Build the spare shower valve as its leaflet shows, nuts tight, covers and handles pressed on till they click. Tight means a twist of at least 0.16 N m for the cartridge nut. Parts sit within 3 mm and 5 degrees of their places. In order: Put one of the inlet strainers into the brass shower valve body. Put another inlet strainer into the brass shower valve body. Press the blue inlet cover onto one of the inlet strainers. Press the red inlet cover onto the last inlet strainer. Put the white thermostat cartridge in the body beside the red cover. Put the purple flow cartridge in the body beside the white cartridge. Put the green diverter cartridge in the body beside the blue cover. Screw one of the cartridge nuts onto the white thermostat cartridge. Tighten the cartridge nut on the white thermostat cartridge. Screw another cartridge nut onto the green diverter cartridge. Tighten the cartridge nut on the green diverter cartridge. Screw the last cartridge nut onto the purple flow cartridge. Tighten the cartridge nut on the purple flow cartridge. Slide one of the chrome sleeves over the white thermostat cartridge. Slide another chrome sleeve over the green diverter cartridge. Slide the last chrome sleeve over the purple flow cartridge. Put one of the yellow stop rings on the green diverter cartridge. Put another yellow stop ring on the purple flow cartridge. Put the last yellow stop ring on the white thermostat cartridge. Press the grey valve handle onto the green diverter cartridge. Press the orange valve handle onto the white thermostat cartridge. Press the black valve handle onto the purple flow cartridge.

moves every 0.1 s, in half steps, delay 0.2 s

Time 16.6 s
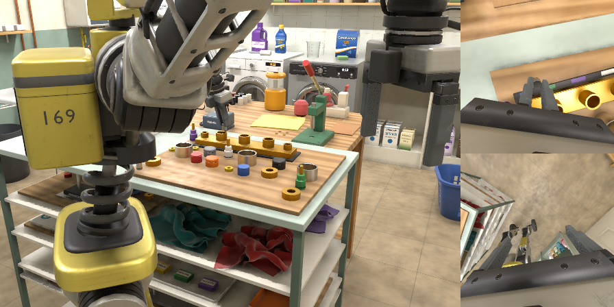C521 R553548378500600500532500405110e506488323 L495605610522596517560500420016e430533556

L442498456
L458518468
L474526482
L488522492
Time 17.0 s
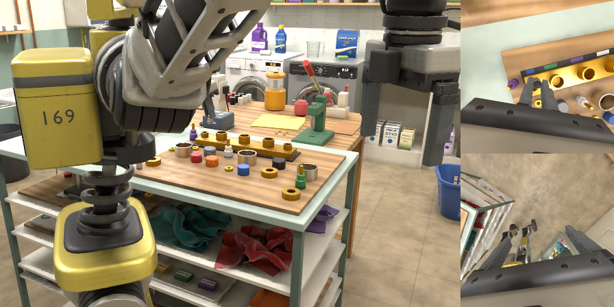C521 R552548378500600500532500405110e506488323 L482597601522596517560501420016e413529551

L496512496
hold
hold
L500506500
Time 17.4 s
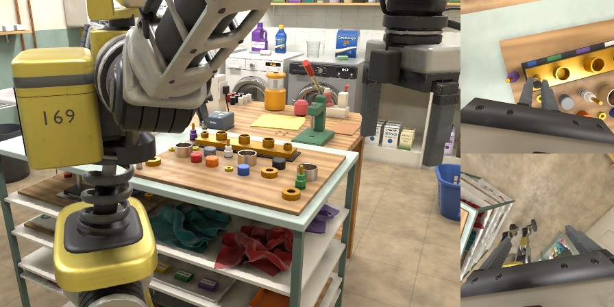C521 R553548378500600500532500405110e506488323 L479602599522596517560500420016e410528550

L500510500
L500514500
L500516500
L500516500
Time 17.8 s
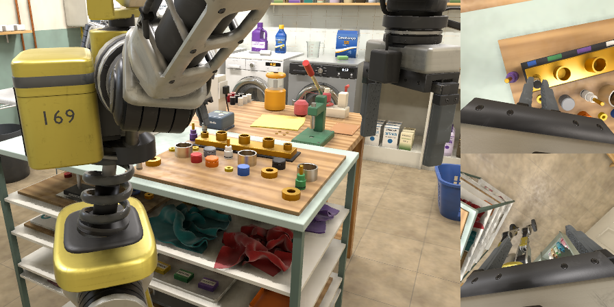C521 R553548378500600500532500405110e506488323 L479603599522596517560500420016e410528550

L500514500
L500514500
L500514500
L500512500
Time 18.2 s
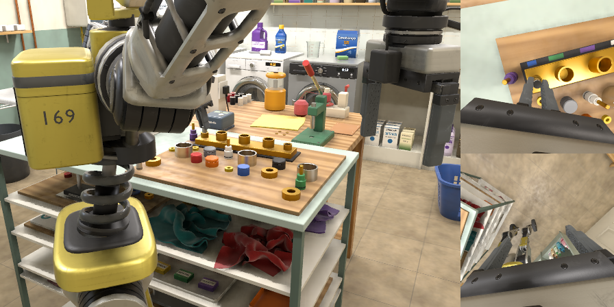C521 R553548378500600500532500405110e506488323 L479606599522596517560500420016e411529551

L500508500
L500504500
hold
hold
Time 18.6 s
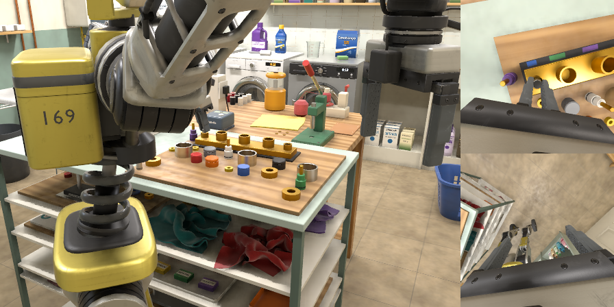C521 R552548378500600500532500405110e506488323 L479608599522596517560500420016e412529551

L500502500500500500519
hold
hold
hold
L498490496
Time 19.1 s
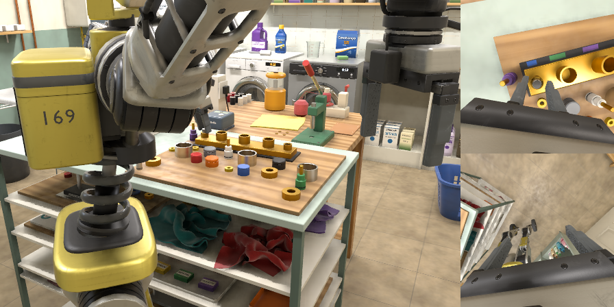C521 R553548378500600500532500405110e506488323 L479609599522596517560500420035e412529551

L492472490498500502500
L476466470e462498484
L454474442496500506500
L438486420494500508500
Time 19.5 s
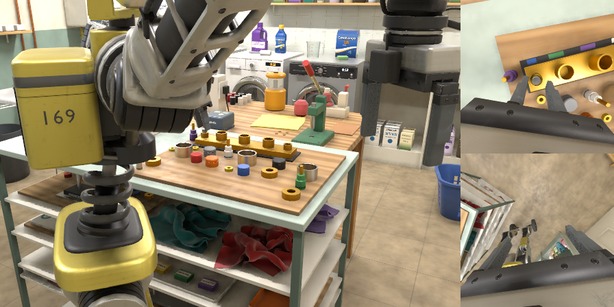C521 R553548378500600500532500405110e506488323 L478605597521596516560500420035e411528550

L430492412492500510500
L427498408490500510500
L427500408490500510500e440482448
L427504408490500512500e446482448
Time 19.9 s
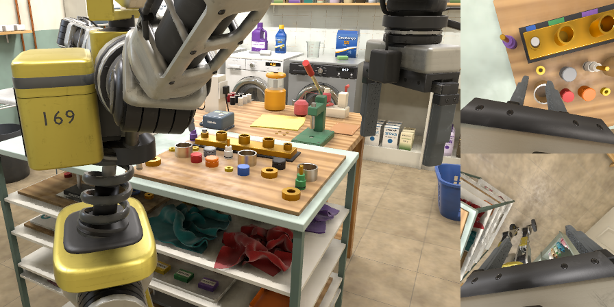C521 R552548378500600500532500405110e506488323 L464602581516598512560500420035e397525543

L427506408490502512500e452478446
L427510408490500512500e456472444
L429512410492500510500e460472442
L436516416492500510500e468474448
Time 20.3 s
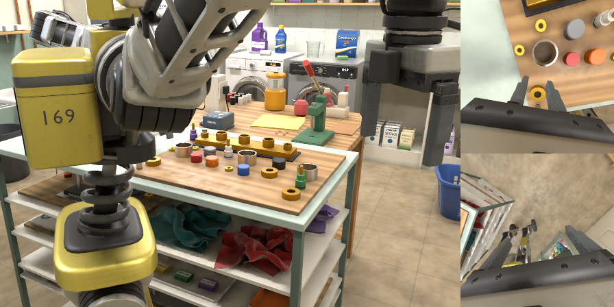C521 R552548378500600500532500405110e506488323 L449603561508600506560500420035e385521532

L446520428492500508500e474476456
L458522446494500506500e486486470
L472524466
L484520482498500502500
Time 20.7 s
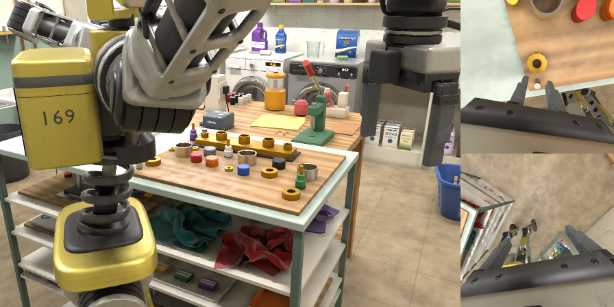C521 R552548378500600500532500405110e506488323 L436606545501600501560500420035e378515520

hold
hold
hold
L500514500
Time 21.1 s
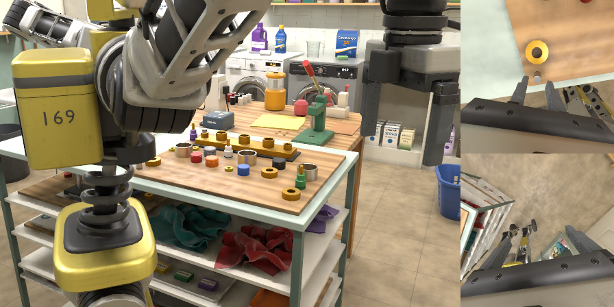C521 R553548378500600500532500405110e506488323 L433610541500600500560500420035e377514518

L500526500
L500528500
L500524500
hold
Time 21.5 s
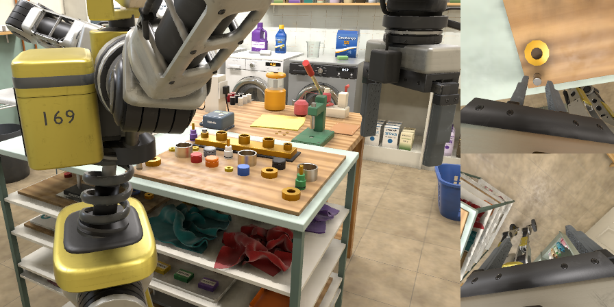C521 R553548378500600500532500405110e506488323 L433612541500600500560500420035e378515520

L500504500
L500500500
hold
L500500500500500500465
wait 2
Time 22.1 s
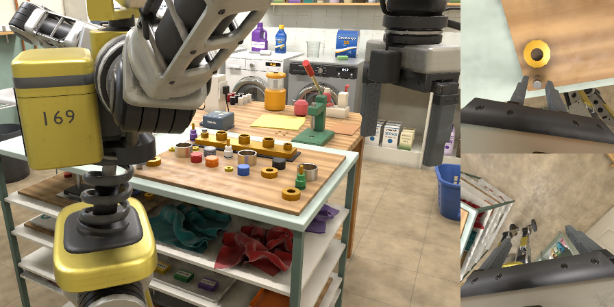C521 R553548378500600500532500405110e506488323 L433615541500600500560500420035e379516522

hold
L500496500
L500476500
L508456500e492490482
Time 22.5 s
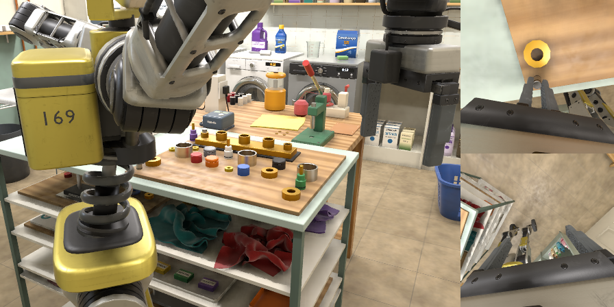C521 R553548378500600500532500405110e506488323 L433615541500600500560500420016e379516522

L538448508e504500506
L574450518e526514544
L596458521e544524570
L604466523e558530580
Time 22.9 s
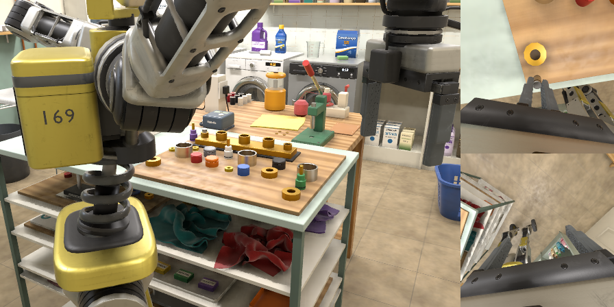C521 R552548377500600500532500405110e506488323 L436608542501600500560500420016e378515520

L608474523500500500500e572536584
L610478523e580538580
L610480525
L610482525
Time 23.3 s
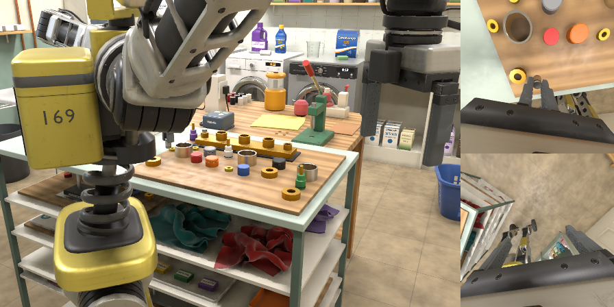C521 R552548378500600500532500405110e506488323 L457600546500600500560500420016e390521537

L610486523
L610488523
L610490525
L612492525
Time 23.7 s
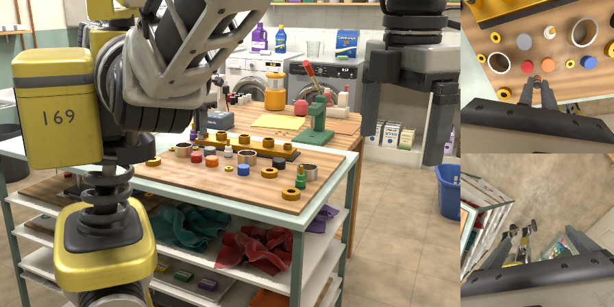C521 R552548378500600500532500405110e506488323 L481596552500600500560500420016e411528550

L612494525
L610496523e606516509
L610498523e610508501
L610502525
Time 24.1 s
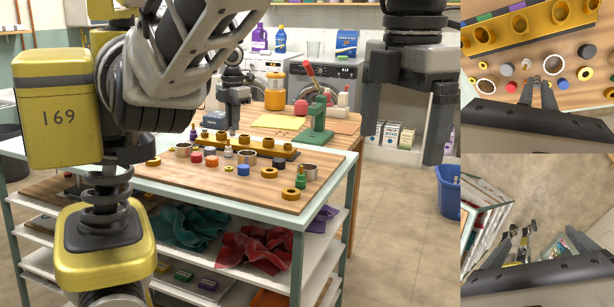C521 R553548378500600500532500405110e506488323 L505594557500600499560500420016e433533556

L608508525
L604514525
L592522521
L574528518
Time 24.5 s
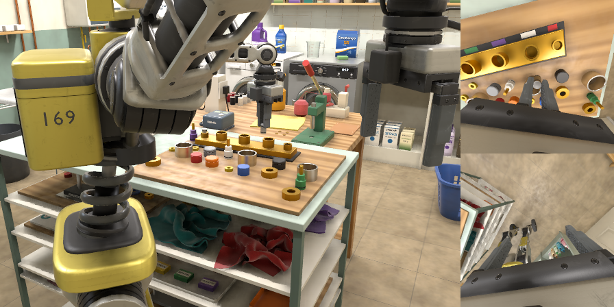C521 R553548378500600500532500405110e506488323 L529595561500600499560500420016e457536555

L548532514
L524530510
L508520506
hold
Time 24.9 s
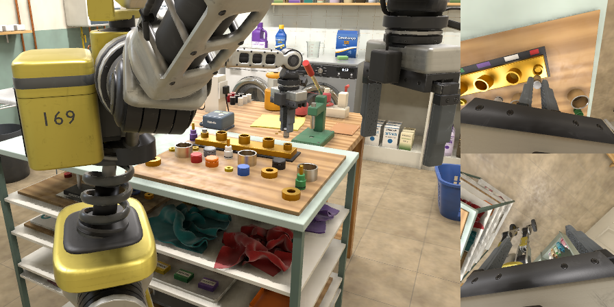C521 R553548378500600500532500405110e506488323 L545600564500600499560500420016e475539547

L500502502
hold
hold
L498504498
L498508498
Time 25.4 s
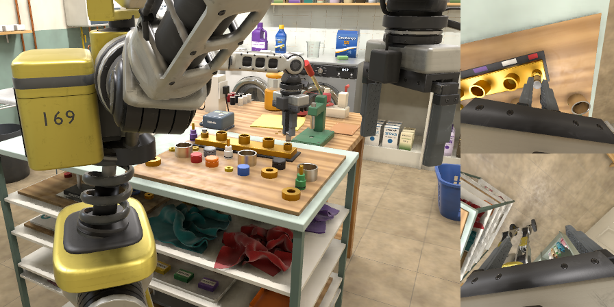C521 R553548378500600500532500405110e506488323 L546602565500600500560500420016e477540546

L498514500
L500516502
L500516500
L500514500
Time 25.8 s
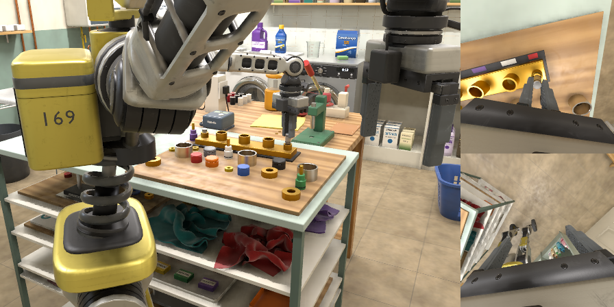C521 R552548378500600500532500405110e506488323 L546604565500600500560500420016e477541546

L500514500
L500514500
L500512500
L500508500
